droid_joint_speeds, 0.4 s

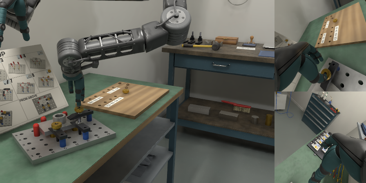R joints 47 7 -38 89 12 -93 37, 635 -48 371, 0 0 -100, 100 0 0, 96, tips 15 -12 123, 21 106 124, 4 106 125, -13 107 122. L joints 45 14 -81 81 83 -84 -97, 323 -31 105, 1 1 -100, 93 36 1, 40, tips 15 -19 124, 24 -75 125, 6 -74 125, -10 -40 66. Torso joints 552. Base. Camera 1220 391 471, -92 -21 -32, -22 97 1

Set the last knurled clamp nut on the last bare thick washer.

[0.01, 0.00, 0.00, -0.01, 0.00, 0.00, 0.00, 0.00, 0.000, 0.000, 0.000, 0.000, 0.000, 0.000, 0.000, 0.000, 0.000, 0.000, 0.000, 0.000, -0.33, 0.49, -0.08, 0.87, -0.34, 0.44, 0.82, 0.54, 0.000, 0.006, 0.000, 0.001, -0.004, 0.000, 0.000, -0.006, 0.000, 0.000, 0.000, 0.000, -0.001, 0.000, 0.000, 0.000]
